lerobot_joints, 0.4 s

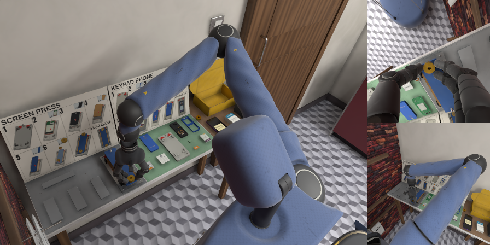R joints 112 23 -110 124 -69 10 133, 584 -16 65, 0 0 -100, 55 84 0, 25, tips 0 -25 177, 15 22 178, -15 23 178. Torso joints 597. Base. Camera -37 348 1057, 51 -52 -69, -64 -76 9
{"j1.pos": 111.6, "j2.pos": 22.8, "j3.pos": -110.3, "j4.pos": 124.3, "j5.pos": -69.4, "j6.pos": 9.9, "j7.pos": 133.0, "grip.pos": 16, "thumb_x.pos": 0.0, "thumb_y.pos": -25.1, "thumb_z.pos": 177.2, "index_x.pos": 15.2, "index_y.pos": 22.1, "index_z.pos": 177.8, "middle_x.pos": -15.2, "middle_y.pos": 22.9, "middle_z.pos": 177.7, "t1.pos": 596.6, "forward.pos": 0.0, "left.pos": 0.0, "turn_left.pos": 0.0}

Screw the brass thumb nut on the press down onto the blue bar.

{"j1.pos": 113.4, "j2.pos": 22.1, "j3.pos": -112.6, "j4.pos": 124.3, "j5.pos": -67.2, "j6.pos": 10.4, "j7.pos": 88.2, "grip.pos": 20, "thumb_x.pos": 0.0, "thumb_y.pos": -27.6, "thumb_z.pos": 176.2, "index_x.pos": 15.2, "index_y.pos": 25.5, "index_z.pos": 177.8, "middle_x.pos": -15.2, "middle_y.pos": 25.3, "middle_z.pos": 177.7, "t1.pos": 597.2, "forward.pos": 0.0, "left.pos": 0.0, "turn_left.pos": 0.0}
